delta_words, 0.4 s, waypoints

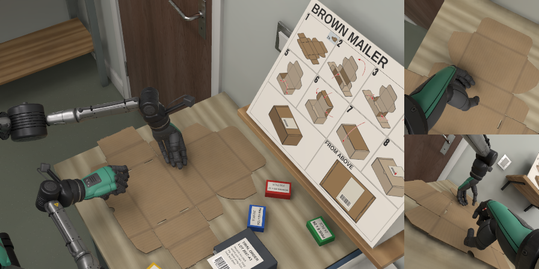R -233 1234 915, 42 87 26, 73 -50 47, 16, tips 16 27 104, 17 70 108, 6 44 75, -10 40 66, -21 39 60. L -67 1249 1012, 26 71 -65, -13 -64 -76, 30, tips 15 -24 124, 21 -69 125, 3 -69 125, -13 -69 122, -28 -72 109. Base. Camera 2083, 0 74 67, 100 1 0

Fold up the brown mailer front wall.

R left 32 down 38 near 20 tipnear 5 tipleft 9 open 3t501497502i499500500m500500500r500500499l500500500 L left 2 down 16 near 2 tipnear 1 tipleft 1 open 1t500500501i500500500m500497502r494480502l500499500 B500500500
